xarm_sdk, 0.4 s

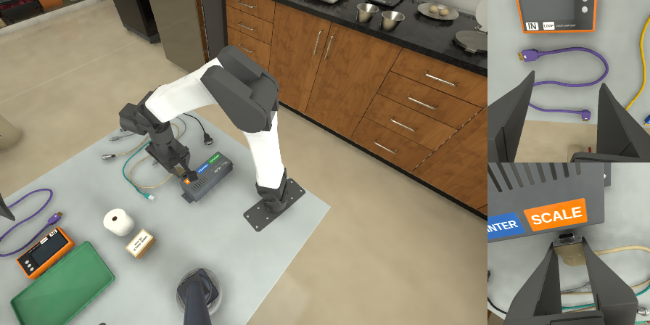R 312 -136 29, 11 1 -99, -17 99 -1, 30. L 397 294 113, -3 -5 -100, 0 100 -5, 75. Camera -104 -45 634, 44 -36 -82, -63 -78 0
right.set_servo_cartesian([311.7, -135.9, 29.3, -179.6, 6.6, -170.3])
right.set_gripper_position(342)
left.set_servo_cartesian([397.1, 293.6, 113.4, -177.1, -1.6, 179.8])
left.set_gripper_position(850)

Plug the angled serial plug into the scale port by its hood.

right.set_servo_cartesian([310.4, -136.0, 28.3, -179.6, 6.6, -170.9])
right.set_gripper_position(228)
